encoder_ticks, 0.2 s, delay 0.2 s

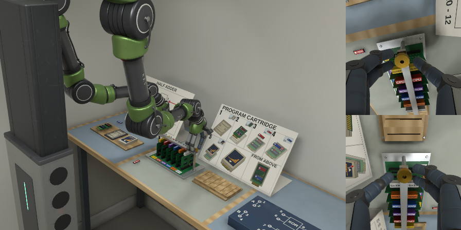R joints -14 9 78 -9 -47 -167, 572 -114 931, -1 0 -100, -100 -7 1, 32, tips 0 -25 145, 12 24 146, -12 24 146. L joints -9 9 77 8 -47 167, 577 131 931, -1 0 -100, 95 -31 -1, 32, tips 0 25 146, 12 -24 147, -12 -24 147. Torso joints 839. Base. Camera -590 -1047 1754, 67 62 -41, 70 -71 5
1891,2147,2930,1949,1508,153,32,0,-25,145,12,24,146,-12,24,146,1946,2148,2929,2142,1510,3953,32,0,25,146,12,-24,147,-12,-24,147,839,0,0,2048

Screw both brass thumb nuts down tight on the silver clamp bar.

1886,2150,2926,1920,1503,201,26,0,-21,144,12,20,146,-12,21,146,1950,2151,2924,2167,1507,3911,24,0,20,145,12,-20,147,-12,-19,147,839,0,0,2048
